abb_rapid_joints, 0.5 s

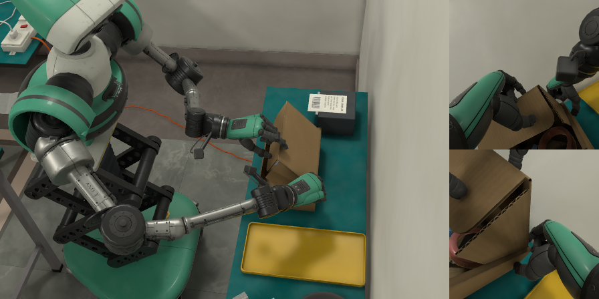R joints 69 42 -71 76 98 -28 -25, 655 -113 72, 18 33 -93, 72 59 35, 24, tips 14 20 124, 15 74 126, 6 44 74, -10 40 66, -21 40 59. L joints 44 10 -62 108 -37 -76 65, 559 -64 184, 71 -2 -71, -71 2 -71, 29, tips 14 -16 125, 15 -76 125, 6 -44 74, -10 -40 66, -21 -39 59. Torso joints 212. Base. Camera 682 -970 1236, -18 64 -75, 98 17 -9
T_ROB_R: MoveAbsJ [69.4,42.3,-71.5,76.2,98.4,-28.3,-25.1], vmax, fine, tool0;
T_ROB_R: g_MoveTo 23.8;
T_ROB_R: Set_thumb [14.4,19.9,123.9];
T_ROB_R: Set_index [14.9,73.7,125.7];
T_ROB_R: Set_middle [6.1,43.6,74.3];
T_ROB_R: Set_ring [-10.2,40.1,65.9];
T_ROB_R: Set_little [-21.2,39.6,59.3];
T_ROB_L: MoveAbsJ [44.3,10.5,-61.9,107.8,-36.7,-75.6,64.6], vmax, fine, tool0;
T_ROB_L: g_MoveTo 29.0;
T_ROB_L: Set_thumb [14.5,-16.1,124.8];
T_ROB_L: Set_index [15.5,-76.3,125.5];
T_ROB_L: Set_middle [6.5,-43.8,73.8];
T_ROB_L: Set_ring [-10.1,-40.1,65.7];
T_ROB_L: Set_little [-21.1,-39.4,59.4];
Set_torso [211.5];
Set_base [0.0,0.0,0.0];

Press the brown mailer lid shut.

T_ROB_R: MoveAbsJ [69.4,42.3,-71.4,76.2,98.4,-28.3,-25.2], vmax, fine, tool0;
T_ROB_R: g_MoveTo 18.6;
T_ROB_R: Set_thumb [15.4,24.9,123.9];
T_ROB_R: Set_index [15.9,68.8,124.9];
T_ROB_R: Set_middle [5.7,43.9,73.6];
T_ROB_R: Set_ring [-10.2,40.1,64.9];
T_ROB_R: Set_little [-20.9,39.6,59.3];
T_ROB_L: MoveAbsJ [42.7,10.9,-63.1,108.0,-39.3,-75.7,66.3], vmax, fine, tool0;
T_ROB_L: g_MoveTo 10.1;
T_ROB_L: Set_thumb [15.6,-30.8,122.7];
T_ROB_L: Set_index [16.4,-62.3,123.6];
T_ROB_L: Set_middle [6.5,-43.9,70.8];
T_ROB_L: Set_ring [-10.1,-40.1,62.7];
T_ROB_L: Set_little [-21.1,-39.4,56.4];
